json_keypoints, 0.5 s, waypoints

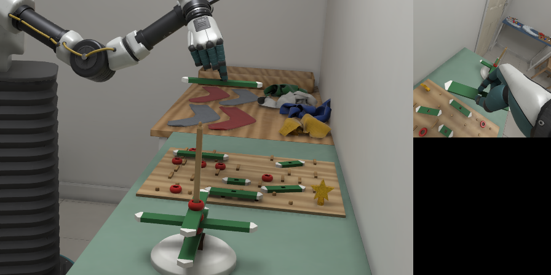R 551 -597 302, 33 -6 -94, -18 -98 0, 3, tips 15 33 124, 16 57 125, 6 45 63, -10 43 56, -22 41 51. Base. Camera 231 -1840 513, 22 94 -27, 98 -21 5
{"arm": {"points": [510.6, -589.4, 414.6, 552.8, -585.3, 301.7, 548.7, -607.9, 301.7], "thumb": [14.8, 33.1, 123.8], "index": [16.3, 57.2, 125.0], "middle": [6.4, 44.9, 63.2], "ring": [-10.5, 42.6, 56.5], "little": [-21.9, 41.4, 51.4]}, "base": [0.0, 0.0, 0.000]}

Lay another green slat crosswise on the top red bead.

{"arm": {"points": [512.3, -611.0, 440.4, 553.6, -608.0, 327.3, 550.5, -627.7, 327.4], "thumb": [15.3, 39.1, 122.0], "index": [17.0, 51.7, 123.1], "middle": [6.4, 44.8, 63.1], "ring": [-10.2, 42.2, 56.7], "little": [-21.2, 40.6, 52.0]}}
